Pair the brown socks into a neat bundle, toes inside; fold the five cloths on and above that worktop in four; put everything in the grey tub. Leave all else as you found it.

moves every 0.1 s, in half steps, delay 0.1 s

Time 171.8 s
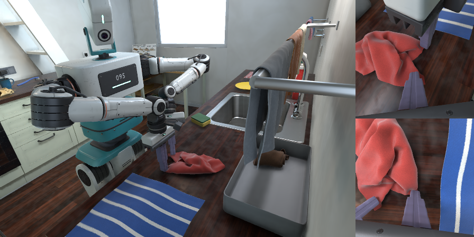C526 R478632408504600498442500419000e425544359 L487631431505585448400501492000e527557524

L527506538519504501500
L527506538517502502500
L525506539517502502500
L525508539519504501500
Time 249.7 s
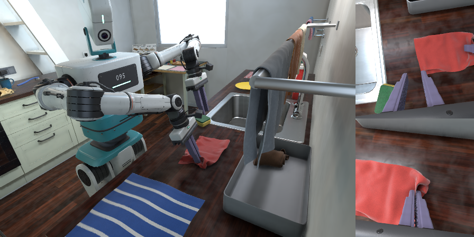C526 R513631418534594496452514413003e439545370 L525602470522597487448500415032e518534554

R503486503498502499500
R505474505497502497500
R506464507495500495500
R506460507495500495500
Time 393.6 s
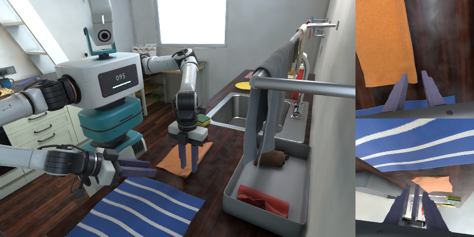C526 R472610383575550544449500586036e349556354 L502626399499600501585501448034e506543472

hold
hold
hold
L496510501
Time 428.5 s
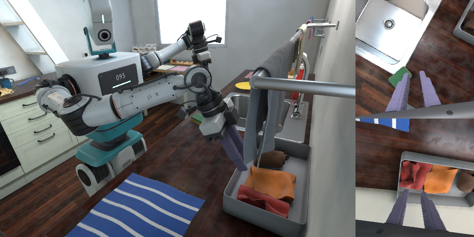C526 R540592361546588489546487588031e436552366 L532578485520598501511498401025e515530558

R489498497 L511502478492472500500
R487498497 L512502474492470500504
R486498495 L511502472490470501500
R486498495 L511504472490470501500
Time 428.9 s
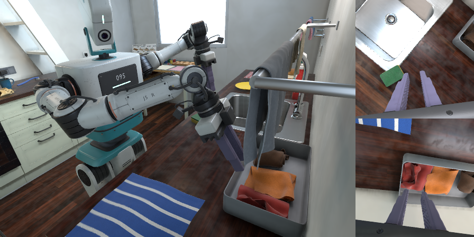C526 R537592361546588489546487588031e434552364 L534579480520598499531493405029e516529554

R487498497 L511506472490470501500
R487498497 L512506470489470499503
R487498497 L512504470489470499500
R487496497 L512504470490470501500
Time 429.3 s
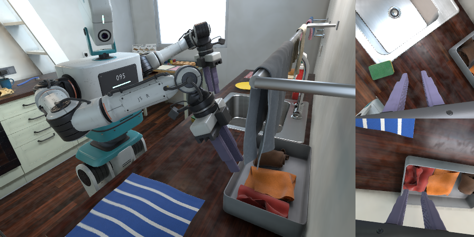C526 R534592360546588489546487588031e431552362 L537580474521598496552486416032e518529550

R487498497 L512506470490470501500
R487498497 L514506467489470499500
R487498497 L514506467490468501500
R487498497 L513506465490468501504
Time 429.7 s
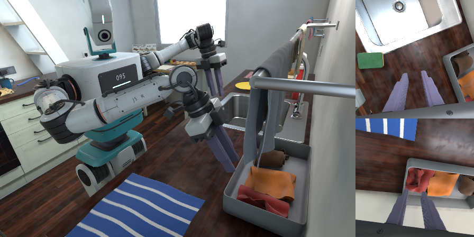C526 R531591359546588489546487588031e428553360 L540581467522597494570480432032e519528545

R487498497 L513506465489470499500e502490477
R487498497 L514506467489470499505
R485498498 L515506465490470501500
R487498497 L515508465490470501500
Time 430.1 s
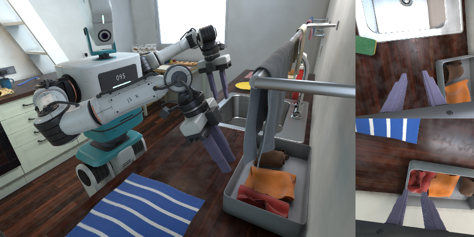C526 R528591358546588489546487588031e426553358 L543582460523597492585476453037e520527539

R487498497 L515508463487472499500
R487498497 L514508461485472498500
R485496500 L515508458485472498500
R485496498501500502500 L515508456485472498500
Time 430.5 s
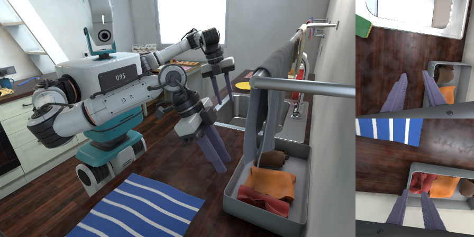C526 R525590358546588489546487588031e423553356 L546584451525596488593472475037e521527533

R484498496 L517508456485472498500
R485496498 L516508454485472498500
R485496498501500502500 L516510454485472498500
R485496498 L516510454485472500500
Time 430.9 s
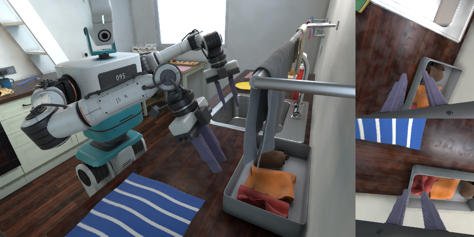C526 R522589357545588489546487588031e420553355 L550586441530594484595470500037e522528527

R487496497 L518512453485472500500
R487498497 L518512453485472498500
R485498500501500502500 L518512452485472498500e496500464
R485498500 L518514452485472498500
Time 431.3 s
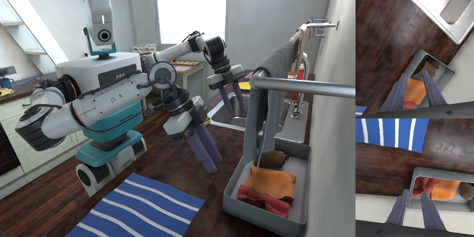C526 R519589357545589489546488588031e418553354 L554588431534592481593471524037e523529519

R489496499 L518514453485472498500
R489498499 L521516455485472498500
R490498501502500501500 L521516455485472498500
R490500501 L521518457485472498500
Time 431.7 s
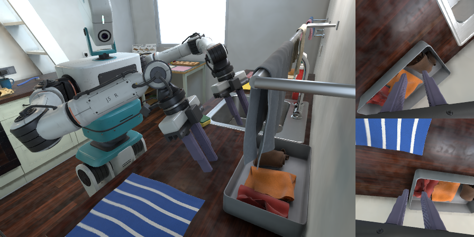C526 R516588357544589489546488588031e416553353 L558592421539589479585474547037e522530509

R492500500 L522520459485472498500
R492500502 L520522459483474498500
R495500504 L520526461483476498500
R495500504 L523534463485478498500
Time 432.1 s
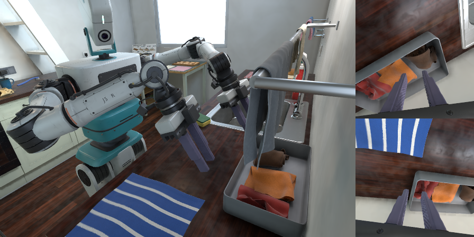C526 R514588357544589490547487588031e415553352 L563596411545587477572480566037e521534500

R495500504 L525540462485478498500
R494500502 L525544462485480500500
R497500503 L523548463484480500500
R497500503 L523552465483480498500
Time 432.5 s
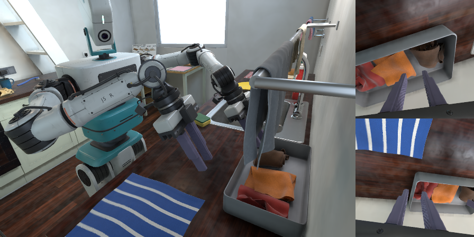C526 R513588358544589490547487588031e414553352 L569605403549584476560488579037e519541492

L522550467485480498500
R498500501 L521546471487482499500
R499500502 L516538477489486499500
R499500502 L512528484491490498500
